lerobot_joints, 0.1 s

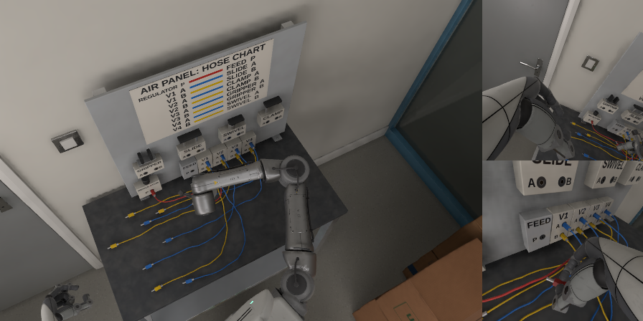R joints 88 64 -74 109 -112 95 -41, 616 -219 99, 28 26 -92, 36 -92 -15, 0, tips 18 40 123, 19 61 124, 7 49 69, -11 47 61. L joints 102 110 -64 109 -53 59 -115, 463 277 447, 15 -79 -59, -97 -24 8, 13, tips 16 -30 122, 18 -72 123, 7 -47 80, -11 -43 71. Torso joints 529. Base. Camera 10 137 1598, 36 -35 -87, -66 -75 2
{"right_j1.pos": 88.4, "right_j2.pos": 64.5, "right_j3.pos": -74.1, "right_j4.pos": 109.3, "right_j5.pos": -112.1, "right_j6.pos": 95.4, "right_j7.pos": -41.0, "right_grip.pos": 0, "right_thumb_x.pos": 17.8, "right_thumb_y.pos": 39.6, "right_thumb_z.pos": 122.5, "right_index_x.pos": 19.1, "right_index_y.pos": 61.3, "right_index_z.pos": 123.5, "right_middle_x.pos": 7.1, "right_middle_y.pos": 48.8, "right_middle_z.pos": 68.5, "right_ring_x.pos": -11.0, "right_ring_y.pos": 46.6, "right_ring_z.pos": 61.0, "left_j1.pos": 101.7, "left_j2.pos": 110.3, "left_j3.pos": -64.2, "left_j4.pos": 109.1, "left_j5.pos": -53.1, "left_j6.pos": 59.4, "left_j7.pos": -115.5, "left_grip.pos": 12, "left_thumb_x.pos": 16.3, "left_thumb_y.pos": -30.3, "left_thumb_z.pos": 122.5, "left_index_x.pos": 17.7, "left_index_y.pos": -71.6, "left_index_z.pos": 123.5, "left_middle_x.pos": 7.0, "left_middle_y.pos": -46.7, "left_middle_z.pos": 79.6, "left_ring_x.pos": -10.9, "left_ring_y.pos": -43.4, "left_ring_z.pos": 71.0, "t1.pos": 529.1, "forward.pos": 0.0, "left.pos": 0.0, "turn_left.pos": 0.0}

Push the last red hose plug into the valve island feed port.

{"right_j1.pos": 88.0, "right_j2.pos": 63.1, "right_j3.pos": -74.6, "right_j4.pos": 105.2, "right_j5.pos": -111.4, "right_j6.pos": 98.8, "right_j7.pos": -35.8, "right_grip.pos": 0, "right_thumb_x.pos": 19.8, "right_thumb_y.pos": 55.6, "right_thumb_z.pos": 115.5, "right_index_x.pos": 21.9, "right_index_y.pos": 45.3, "right_index_z.pos": 115.5, "right_middle_x.pos": 7.1, "right_middle_y.pos": 48.8, "right_middle_z.pos": 67.5, "right_ring_x.pos": -11.0, "right_ring_y.pos": 46.6, "right_ring_z.pos": 60.0, "left_j1.pos": 101.7, "left_j2.pos": 110.3, "left_j3.pos": -64.2, "left_j4.pos": 109.1, "left_j5.pos": -53.1, "left_j6.pos": 59.4, "left_j7.pos": -115.5, "left_grip.pos": 12, "left_thumb_x.pos": 16.7, "left_thumb_y.pos": -30.4, "left_thumb_z.pos": 122.5, "left_index_x.pos": 17.7, "left_index_y.pos": -72.0, "left_index_z.pos": 123.7, "left_middle_x.pos": 7.0, "left_middle_y.pos": -46.9, "left_middle_z.pos": 79.3, "left_ring_x.pos": -11.0, "left_ring_y.pos": -44.2, "left_ring_z.pos": 70.5, "t1.pos": 529.1, "forward.pos": 0.0, "left.pos": 0.0, "turn_left.pos": 0.0}
